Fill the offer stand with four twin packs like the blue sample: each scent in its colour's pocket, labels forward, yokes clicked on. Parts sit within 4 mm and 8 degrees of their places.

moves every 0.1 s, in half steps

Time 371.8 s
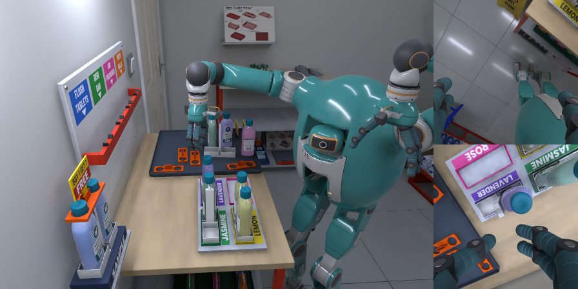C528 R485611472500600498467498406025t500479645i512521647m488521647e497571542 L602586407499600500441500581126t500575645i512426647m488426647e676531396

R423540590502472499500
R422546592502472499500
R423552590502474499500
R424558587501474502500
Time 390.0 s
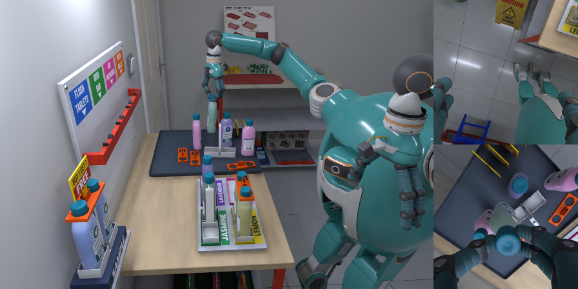C528 R497596553496600499573503432020t500482644i512519646m488519646e568559574 L580586368499600500469500595126t500575645i512426647m488426647e648530335

R517420410497500510500
R520432396494500511500
R519444388492500512500
R517454388491500510500e468498482
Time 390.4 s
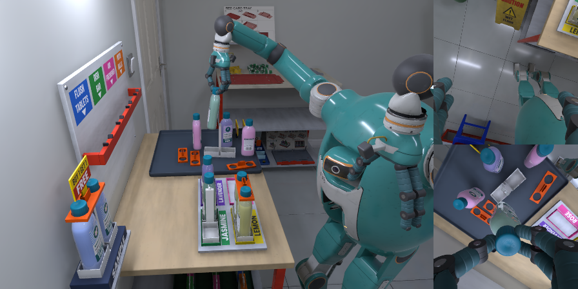C528 R501582530487599495573506431020t500482644i512519646m488519646e564559572 L581586368499600500469500595126t500575645i512426647m488426647e648530335

R515462387490500508500e461492476
R513466388488500509500e455494472
R511470389486500508500
R509476389485500506500
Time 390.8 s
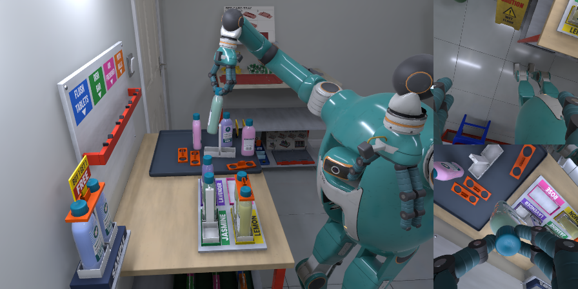C528 R504576506482597487572505431020t500482644i512519646m488519646e554558566 L580586368499600500469500595126t500575645i512426647m488426647e648531335

R504476389484498504500
R502478388485498501500
R502482388487500501500e443490441
R499484387487500501500e448488438
